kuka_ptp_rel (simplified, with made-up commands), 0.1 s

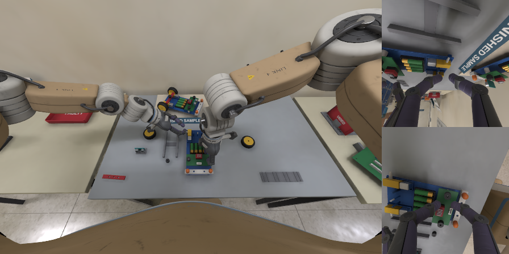R joints 101 -1 -112 107 -66 4 6, 303 -65 884, 0 0 -100, -98 -18 0, 19, tips 0 -17 145, 0 19 146. L joints 86 28 -112 98 -25 -3 -8, 436 36 886, 20 -64 -74, 96 30 0, 12, tips 0 15 146, 0 -14 146. Torso joints 514. Base. Head 0 54. Camera 94 1 1373, 58 0 -81, 0 -100 0

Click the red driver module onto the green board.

R: PTP_REL {A1 -0.34, A2 0.39, A3 -0.45, A4 0.59, A5 0.21, A6 -0.72, A7 -0.61}
R: GRIP(23.0)
L: PTP_REL {A1 -1.35, A2 -0.52, A3 0.21, A4 -0.73, A5 1.51, A6 -0.40, A7 -0.76}
L: GRIP(13.5)
